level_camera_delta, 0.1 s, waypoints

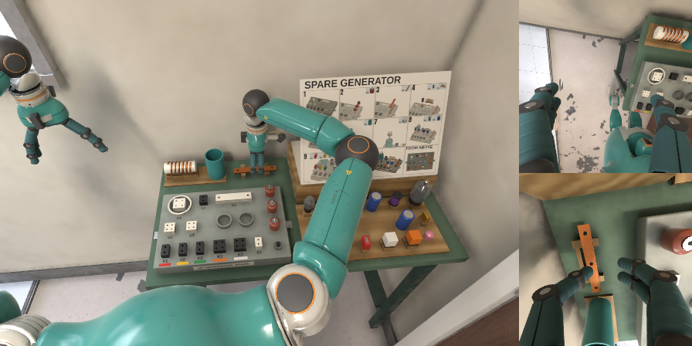R -13 728 677, 0 100 -1, 2 -1 -100, 34, tips 0 -27 145, 12 25 146, -12 25 147. L -451 511 521, 0 100 0, 98 0 18, 126, tips 0 75 145, 12 -74 147, -12 -74 147. Base. Camera 1621, -1 75 66, 100 1 0

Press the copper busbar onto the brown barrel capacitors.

R494526526501493500499t500501500i500499500m500500500 L500500501 B500500500
